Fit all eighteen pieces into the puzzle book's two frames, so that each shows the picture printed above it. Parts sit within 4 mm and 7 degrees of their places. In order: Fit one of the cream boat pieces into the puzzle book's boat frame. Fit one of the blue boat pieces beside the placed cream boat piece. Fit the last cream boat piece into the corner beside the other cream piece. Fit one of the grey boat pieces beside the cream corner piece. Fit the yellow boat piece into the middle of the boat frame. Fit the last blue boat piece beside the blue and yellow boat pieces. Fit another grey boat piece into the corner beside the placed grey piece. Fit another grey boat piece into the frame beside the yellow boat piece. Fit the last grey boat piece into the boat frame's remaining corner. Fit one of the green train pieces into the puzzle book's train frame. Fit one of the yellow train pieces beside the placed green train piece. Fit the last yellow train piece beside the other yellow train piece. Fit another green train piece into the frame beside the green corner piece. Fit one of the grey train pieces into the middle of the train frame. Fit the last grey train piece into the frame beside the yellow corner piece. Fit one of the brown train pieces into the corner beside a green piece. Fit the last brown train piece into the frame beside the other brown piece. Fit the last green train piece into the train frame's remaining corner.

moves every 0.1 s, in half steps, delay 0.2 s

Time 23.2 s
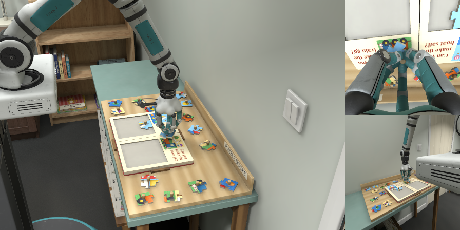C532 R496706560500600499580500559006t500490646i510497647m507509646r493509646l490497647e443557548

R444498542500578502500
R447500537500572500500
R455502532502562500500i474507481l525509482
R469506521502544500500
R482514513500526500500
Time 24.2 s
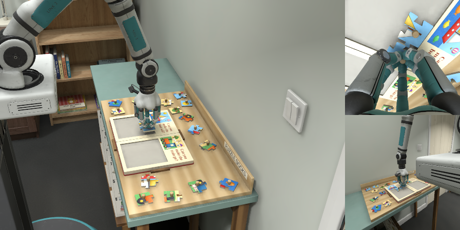C532 R479712574500600500598500481006t500490646i510497647m507509646r493509646l490497647e439557557

R500502498
hold
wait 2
R497498496
hold
R497500496500502500500
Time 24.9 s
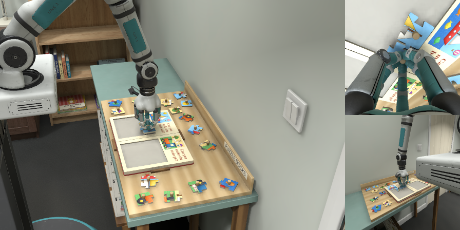C532 R479713574500600500598500482006t500490646i510497647m507509646r493509646l490497647e440557557

R497502496
R498506498
R498508498
R500508498
R500506498
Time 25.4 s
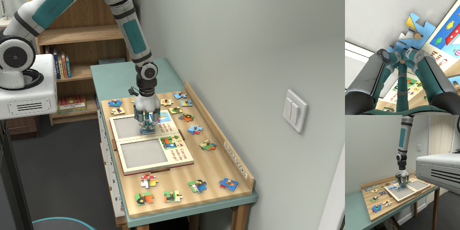C532 R479714574500600500598500481006t500490646i510497647m507509646r493509646l490497647e441558558

hold
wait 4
R499500496
hold
R499498496
hold
